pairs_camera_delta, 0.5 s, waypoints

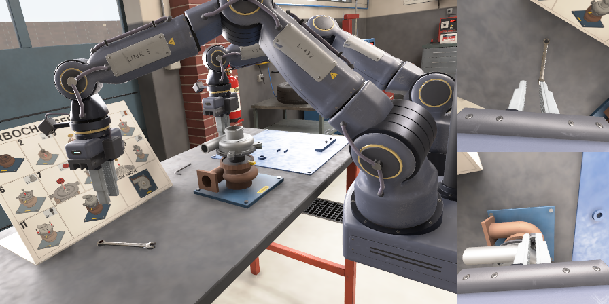R -12 -48 961, 10 94 31, 60 -31 74, 9. L -237 82 638, 10 94 32, 21 -34 92, 22. Base. Camera 394, -10 -94 -32

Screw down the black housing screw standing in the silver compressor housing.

R: position x=+6 y=-2 z=+3 rotation rx=+6.0 ry=+54.6 rz=+18.2 grip=+15 | L: position x=+0 y=+0 z=+0 | base forward=+0 left=+0 turn_left=+0.0
